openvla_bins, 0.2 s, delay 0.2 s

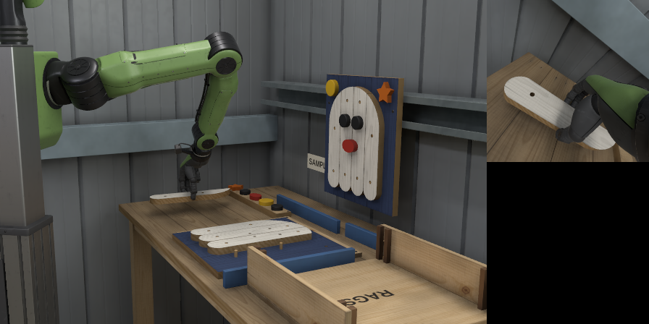R -166 96 1793, 0 98 19, -40 -18 90, 49, tips 15 14 124, 24 78 125, 6 78 125, -10 41 57. Base. Camera 486, 0 -98 -19

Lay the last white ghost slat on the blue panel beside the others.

128 129 128 128 128 128 90 128 128 128 128 128 128 128 128 128 128 129 127 128 128 128
